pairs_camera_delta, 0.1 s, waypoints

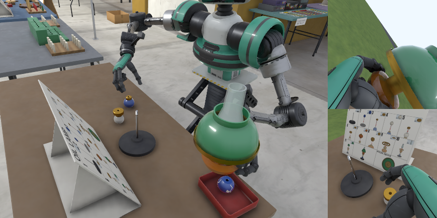R -137 -99 971, 39 91 12, -67 38 -64, 79, tips 15 -1 125, 24 94 126, 6 94 126, -10 40 66, -22 39 59. L 141 105 537, -78 27 -57, -61 -49 62, 80, tips 13 3 125, 23 -91 126, 5 -93 125, -8 -30 77, -22 -42 51. Base. Camera 618, 5 -84 -55

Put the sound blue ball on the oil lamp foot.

R: position x=+0 y=-1 z=+1 rotation rx=+0.4 ry=+0.2 rz=+0.3 thumb thumb_x=+0 thumb_y=+1 thumb_z=+0 index index_x=+0 index_y=-1 index_z=+0 middle middle_x=+0 middle_y=+0 middle_z=+0 ring ring_x=+0 ring_y=+0 ring_z=+0 little little_x=+0 little_y=+1 little_z=-1 | L: position x=+0 y=-3 z=+0 rotation rx=-0.1 ry=+0.0 rz=+0.1 grip=-14 thumb thumb_x=+6 thumb_y=-47 thumb_z=-3 index index_x=-1 index_y=+21 index_z=-1 middle middle_x=+1 middle_y=+25 middle_z=-4 ring ring_x=+0 ring_y=-1 ring_z=+2 little little_x=+1 little_y=+0 little_z=+1 | base forward=+0 left=+1 turn_left=-3.2
